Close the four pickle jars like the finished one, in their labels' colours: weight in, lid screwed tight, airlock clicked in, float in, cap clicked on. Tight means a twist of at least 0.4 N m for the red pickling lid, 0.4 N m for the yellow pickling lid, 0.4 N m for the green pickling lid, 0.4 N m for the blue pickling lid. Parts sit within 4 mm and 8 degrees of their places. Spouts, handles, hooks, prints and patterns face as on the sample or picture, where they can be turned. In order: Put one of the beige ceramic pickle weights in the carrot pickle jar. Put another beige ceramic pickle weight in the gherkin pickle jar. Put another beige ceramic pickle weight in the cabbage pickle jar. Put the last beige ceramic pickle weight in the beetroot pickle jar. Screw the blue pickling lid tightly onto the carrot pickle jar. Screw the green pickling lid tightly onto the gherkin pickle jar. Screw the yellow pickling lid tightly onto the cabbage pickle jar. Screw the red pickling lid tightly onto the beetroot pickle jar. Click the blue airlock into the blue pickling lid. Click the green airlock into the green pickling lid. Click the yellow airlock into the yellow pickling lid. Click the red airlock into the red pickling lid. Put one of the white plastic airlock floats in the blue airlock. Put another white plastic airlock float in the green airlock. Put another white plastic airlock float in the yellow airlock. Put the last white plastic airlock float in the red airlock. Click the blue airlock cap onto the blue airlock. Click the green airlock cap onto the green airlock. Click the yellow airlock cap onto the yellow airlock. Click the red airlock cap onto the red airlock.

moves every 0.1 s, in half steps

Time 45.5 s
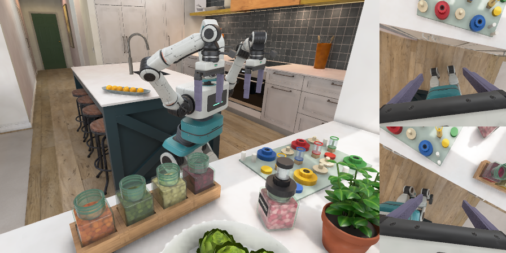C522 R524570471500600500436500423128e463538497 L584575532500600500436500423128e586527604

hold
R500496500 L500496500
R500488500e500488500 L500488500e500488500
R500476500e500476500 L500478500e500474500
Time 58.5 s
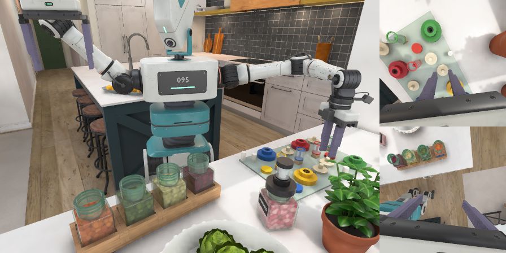C522 R417525418500600500402500479128e386493477 L630605434500600500511500401036e627536510

L489552499e503522497
L494554500
L498546501
L500534500
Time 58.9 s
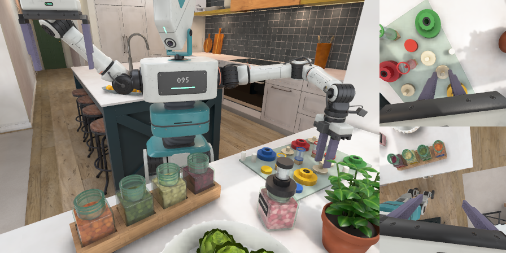C522 R417525418500600500402500479128e386493477 L628616434500600500511500401036e628540509

L500518500
hold
L500500500
hold
L500496500
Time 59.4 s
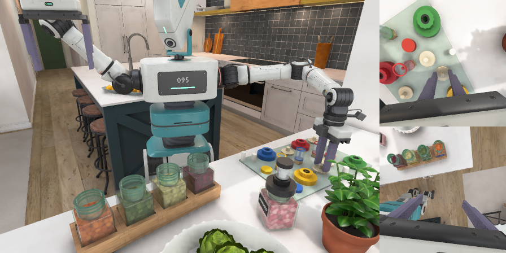C522 R417525418500600500402500479128e386493477 L628618434500600500511500401036e628540509

L500474500
L500450500
L500438500
L504440499
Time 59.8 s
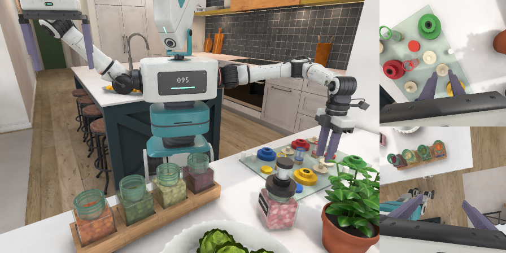C522 R417525418500600500402500479128e386493477 L628607434500600500511500401036e628538510

L513458501
L519478501
L513492503
L504498501
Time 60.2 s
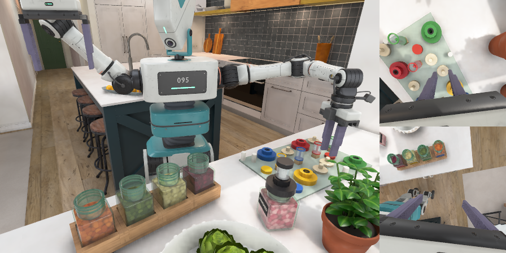C522 R417525418500600500402500479128e386493477 L631603435500600500511500401036e627537510

hold
hold
hold
L491518498
L482538496
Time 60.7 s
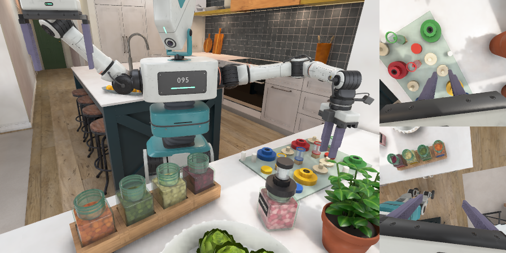C522 R417525418500600500402500479128e386493477 L630604434500600500511500401036e627538510

L485554498
L492558500
L498550501e501508496
L500536500e499500498
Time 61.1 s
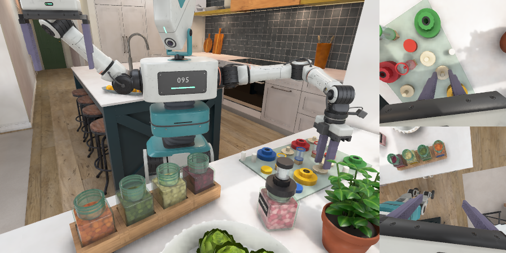C522 R417525418500600500402500479128e386493477 L628617434500600500511500401036e628540509

L499518498
hold
hold
hold
L501504502
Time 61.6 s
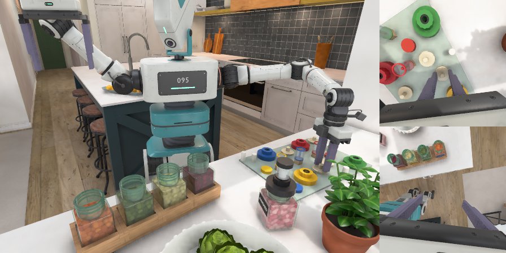C522 R417525418500600500402500479128e386493477 L628618434500600500511500401036e628540508

L501506502
L500508500
L500510500
L500510500
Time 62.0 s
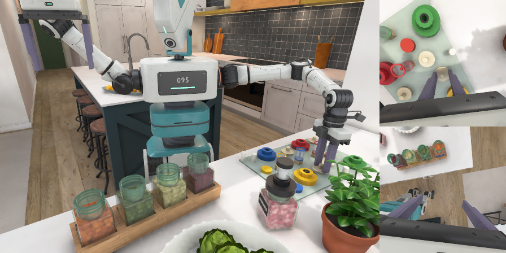C522 R416525419500600500402500479128e386493477 L628620434500600500511500401036e628540508

L500514500
L500500500
hold
hold
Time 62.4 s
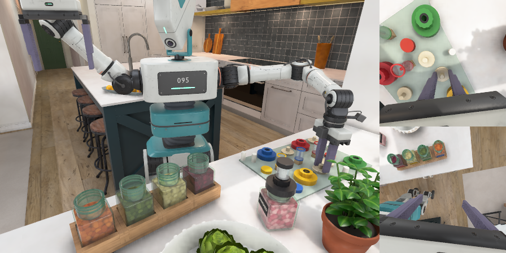C522 R417526418500600500402500479128e386493477 L628620434500600500511500401036e628540508

hold
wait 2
L500498500
L500494500500500500473
hold
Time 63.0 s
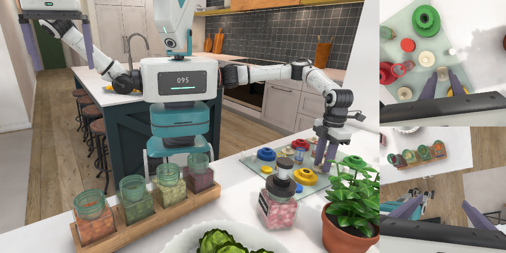C522 R417525418500600500402500479128e386493477 L628619434500600500511500401036e628540509

hold
hold
hold
hold
L500500500500500500494
L500500500500500500504
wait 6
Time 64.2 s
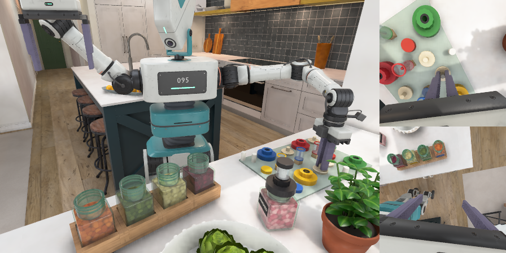C522 R417525418500600500402500479128e386493477 L628619434500600500511500401015e628540509

L500472500
L500444500
L499420498
L497406497
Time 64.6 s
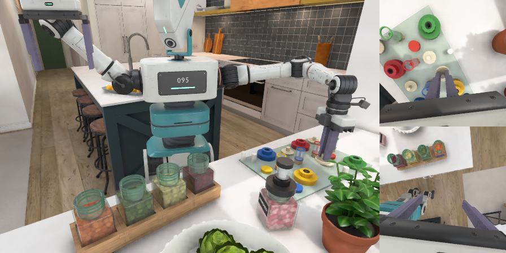C522 R417525418500600500402500479128e386493477 L628605434500600500511500401015e627538509

L483404490
L469410483e488462478
L459414478e484458471
L455416477e481458468
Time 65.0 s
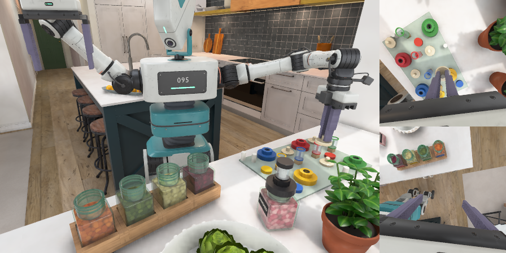C522 R417526418500600500402500479128e386493477 L621585430500600500511500401015e625531505

L452416475e478460464
L452418473e474458463
L442434468e471460460
L430454463e470466456
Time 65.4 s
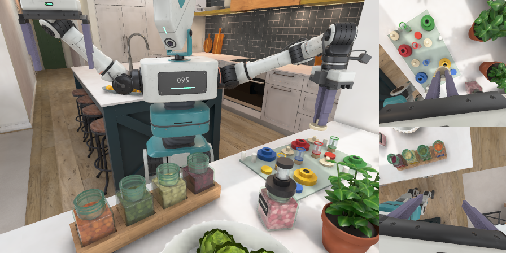C522 R417525419500600500402500479128e386493477 L609569424500600500511500401015e619521497

L420478457e469474452
L420494455e466480451
L430500461
L445502471
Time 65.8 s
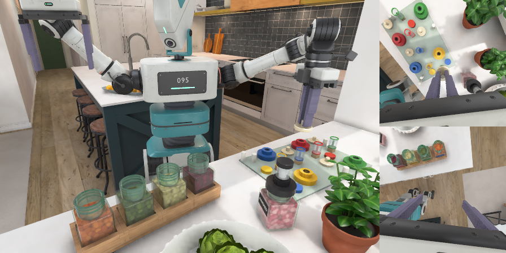C522 R416526418500600500402500479128e386493477 L594567416500600501511501401015e612517487

L471500485
L493500496
L500500500
hold
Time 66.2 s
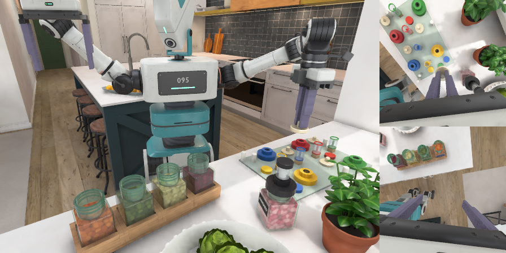C522 R417525418500600500402500479128e386493477 L590567414500600500511500401015e610516484

hold
B500500495
B500500487
B500500478
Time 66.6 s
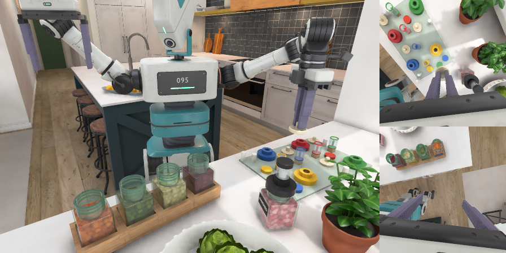C522 R415525420500600500402500481128e385493479 L588568412500600500510500400015e610516482

R498500501 B500500469
L498498499 B500500460
R498500501 B500500452
B500500445
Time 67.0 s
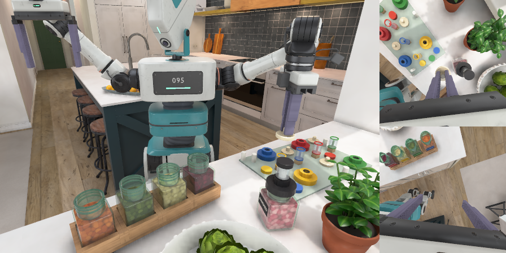C522 R401525431500600500400500495128e380493492 L571567399500600500496500400015e604516468

R498500501 B500500439
R499500502 B500500433
L498500501 B500500428
L498500499 B500500425
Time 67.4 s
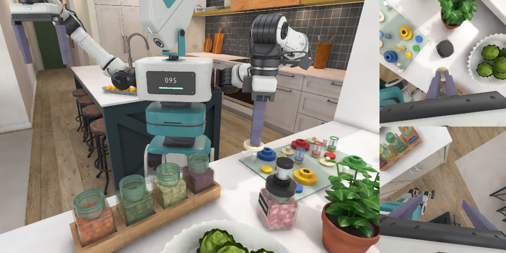C522 R384525453500600500401500516128e376493515 L543567385500600500475500403015e590516446

B500500423
B500500421
L501500502498502501500 B500500420
B500500421
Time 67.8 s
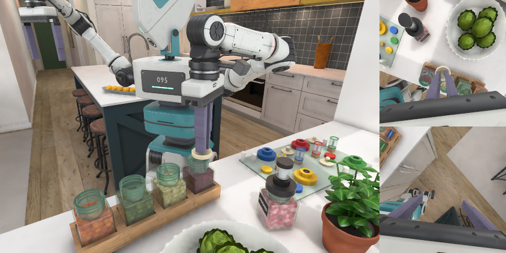C522 R370525481500600500408500540128e378493543 L508568376500600500451500413015e569516424

B500500423
B500500426
B500500429
B500500434
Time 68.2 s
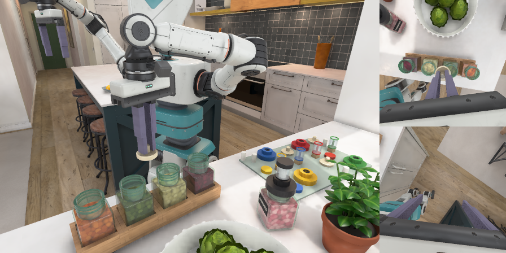C522 R364525509500600500419500559128e386494568 L475568376500600500433500426015e545516409

B500500440
B500500446
B500500454
L502500499 B500500462
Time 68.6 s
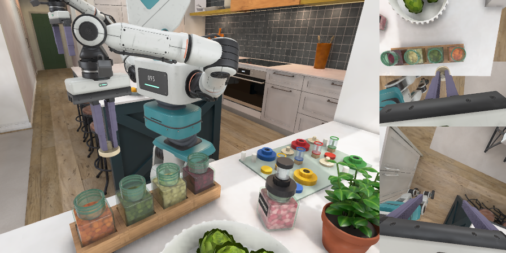C522 R363525529500600500430500571128e395493585 L452567380500600500422500438015e525516401

R499500498 B500500470
B500500479
R501500498 L501498498 B500500488
R501500498 L503498497502498499500
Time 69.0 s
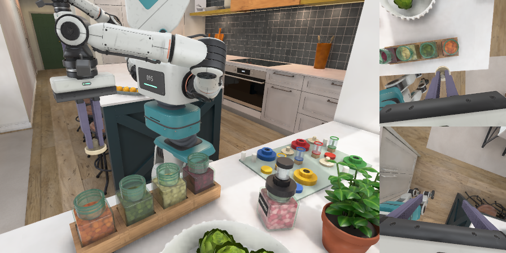C522 R364526536500600500434500575128e400493591 L445567382500600500419500442015e516516399

L502500499
L500502500500500500500
hold
hold
hold
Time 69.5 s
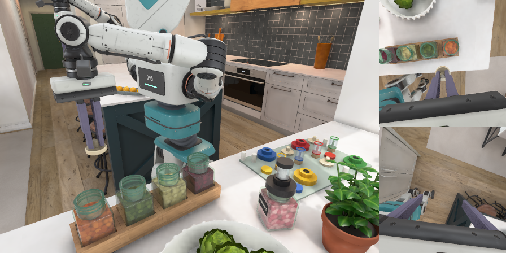C522 R364526536500600500434500575128e400493591 L445568382500600500419500442015e516516399

hold
L509500471
L519500437
L525502415
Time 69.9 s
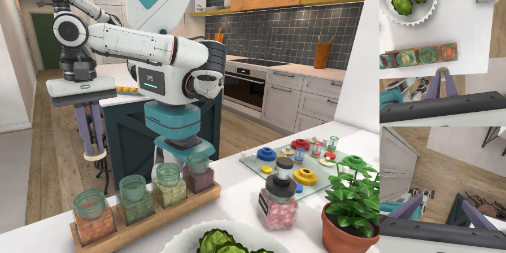C522 R364526536500600500434500575128e400493591 L447567376500600500419500442015e516517398

L528500402
L529500399
L527500406
L521500422
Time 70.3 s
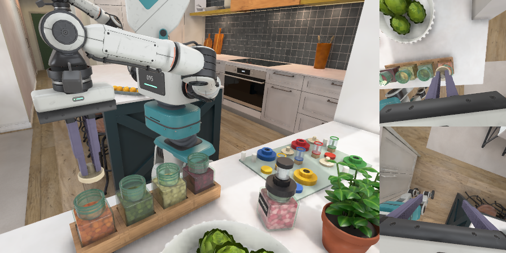C522 R364525536500600500434500575128e400493591 L453568352500600501419500441015e510520398

L516500444
L509498471
L502498491
hold
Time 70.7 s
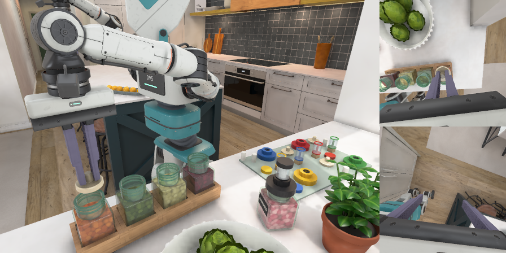C522 R364525536500600500434500575128e400493591 L455568347500600500419500442015e505521398

hold
L484518519
L469538539
L464552551e525508493
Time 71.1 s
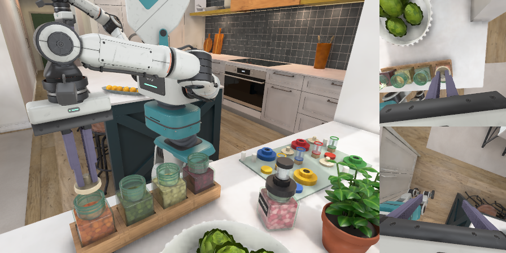C522 R364525536500600500434500575128e400493591 L452572351500600500419500442015e508522397

L462558551
L476558535
L490552515
L499544502
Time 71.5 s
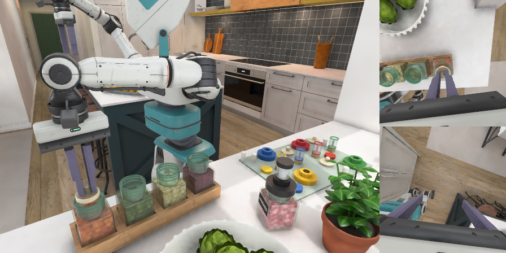C522 R364525536500600500434500575128e400493591 L446586358500600500419500442015e511526396

L500536500
L500532500
L502530499
L500520500
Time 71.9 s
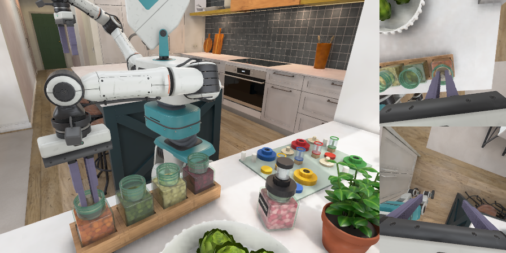C522 R364526536500600500434500575128e400493591 L446593358500600500419500442015e512529395

L500506500
hold
hold
hold
L500500500
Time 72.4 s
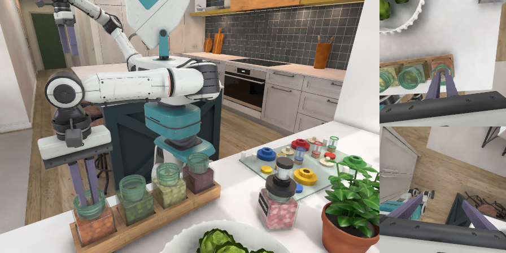C522 R364526536500600500434500575128e400493591 L446593358500600500419500442015e512529394

L500504500
L500508500
L500508500
L500508500
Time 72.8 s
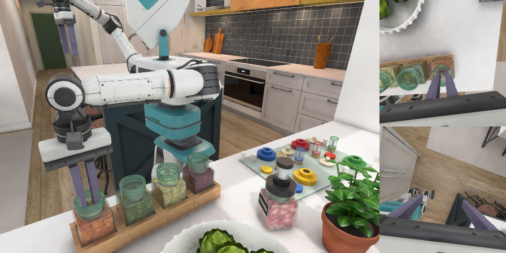C522 R364525536500600500434500575128e400493591 L446594358500600500419500442015e512530394

L500508500
L500512500
L500500500
hold
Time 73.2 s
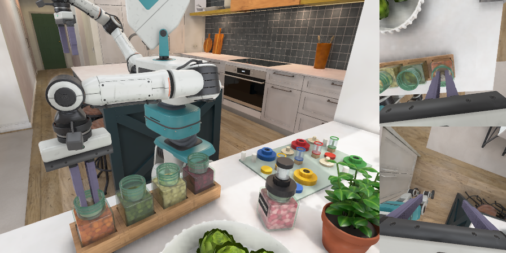C522 R364526536500600500434500575128e400493591 L446594358500600500419500442015e512530394

hold
hold
hold
hold
L500500500500500500510
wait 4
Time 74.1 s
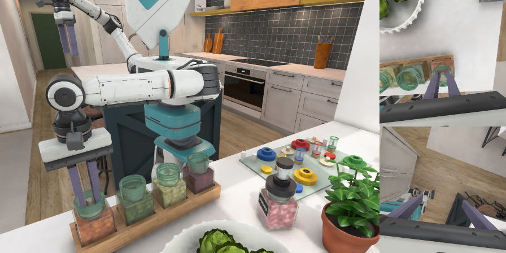C522 R364526536500600500434500575128e400493591 L446594358500600500419500442025e512530394

hold
L500496500
L500476500
L500452500
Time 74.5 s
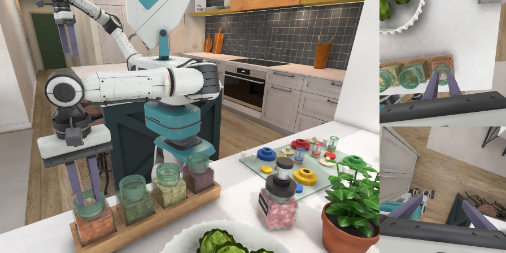C522 R364525535500600500434500575128e400493591 L446591358500600500419500442025e512529394

L500428500
L499418502
L496422518
L493438537
